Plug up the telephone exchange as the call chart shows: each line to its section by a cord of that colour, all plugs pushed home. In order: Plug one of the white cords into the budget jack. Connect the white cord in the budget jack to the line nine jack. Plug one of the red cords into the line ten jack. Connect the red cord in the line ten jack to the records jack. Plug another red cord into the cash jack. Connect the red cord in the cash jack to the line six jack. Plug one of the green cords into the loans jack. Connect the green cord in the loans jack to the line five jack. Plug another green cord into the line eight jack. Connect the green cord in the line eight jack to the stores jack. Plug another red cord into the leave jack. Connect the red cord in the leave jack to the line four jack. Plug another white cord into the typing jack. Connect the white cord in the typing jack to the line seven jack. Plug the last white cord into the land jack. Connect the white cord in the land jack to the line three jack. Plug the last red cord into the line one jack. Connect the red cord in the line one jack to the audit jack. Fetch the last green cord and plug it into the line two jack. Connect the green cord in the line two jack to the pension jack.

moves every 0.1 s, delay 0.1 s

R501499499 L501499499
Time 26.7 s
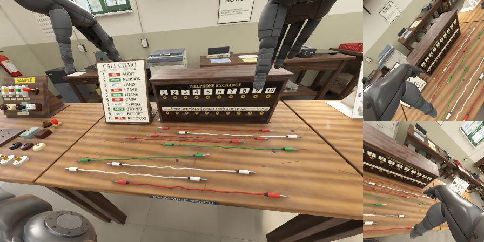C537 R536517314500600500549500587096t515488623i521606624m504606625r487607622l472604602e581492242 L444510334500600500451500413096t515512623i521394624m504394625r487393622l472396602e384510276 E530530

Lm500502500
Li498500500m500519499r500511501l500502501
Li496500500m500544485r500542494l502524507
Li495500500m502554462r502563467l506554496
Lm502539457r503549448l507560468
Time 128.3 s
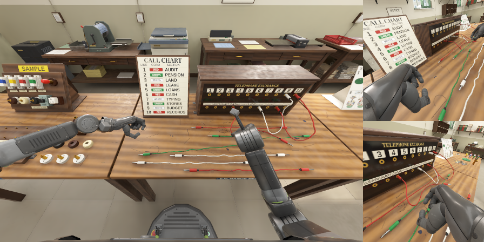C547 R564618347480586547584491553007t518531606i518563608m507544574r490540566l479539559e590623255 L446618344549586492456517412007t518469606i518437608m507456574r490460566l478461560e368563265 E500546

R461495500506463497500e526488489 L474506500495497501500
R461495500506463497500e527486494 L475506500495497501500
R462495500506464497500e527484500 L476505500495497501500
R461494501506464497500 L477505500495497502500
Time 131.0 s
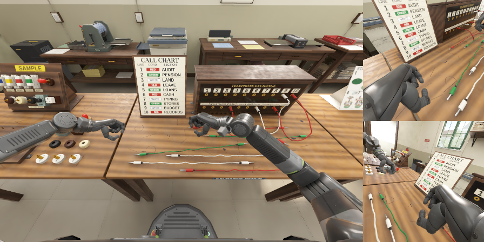C547 R512612345447585501445464575007t518531606i518563608m507544574r490540566l479539559e610601277 L421624344548586482464500407007t518469606i518437608m507456574r490460566l478461560e369562259 E500546

B500463500
B500458500
B500454500
B500449500
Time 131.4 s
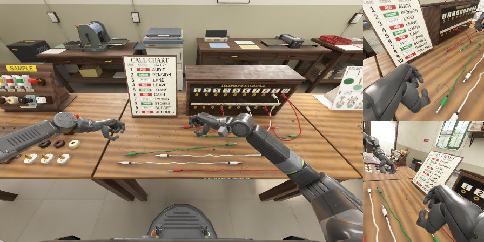C547 R512612345447585501445464575007t518531606i518563608m507544574r490540566l479539559e611601277 L421624344548586482464500407007t518469606i518437608m507456574r490460566l478461560e370562260 E500546

B500446500
B500442500
B500439500
B500436500
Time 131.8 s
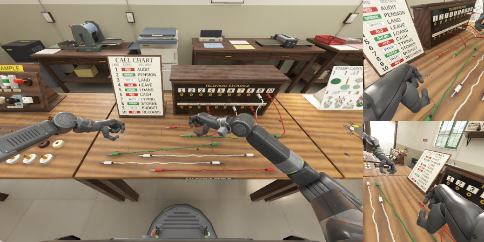C547 R512612345447585501445464575007t518531606i518563608m507544574r490540566l479539559e611601277 L421624344548586482464500407007t518469606i518437608m507456574r490460566l478461560e370562259 E500546

B500433500
B500431501
B500429501
B500428500
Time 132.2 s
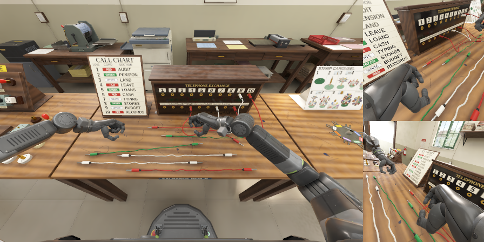C547 R511612345447585501445464575007t518531606i518563608m507544574r490540566l479539559e612601277 L421624344548586482464500407007t518469606i518437608m507456574r490460566l478461560e371562259 E500546

B501428500
B501426500
B500426500
B500426500
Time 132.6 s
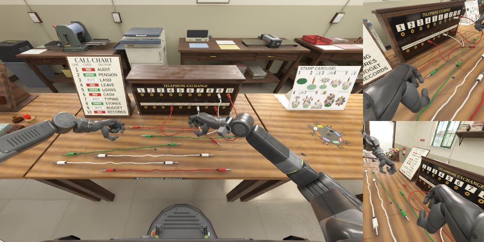C547 R511612345447585501445464575007t518531606i518563608m507544574r490540566l479539559e611601277 L421624344548586482464500407007t518469606i518437608m507456574r490460566l478461560e371562259 E500546

B500426500
B500427500
B500430500
B500431500
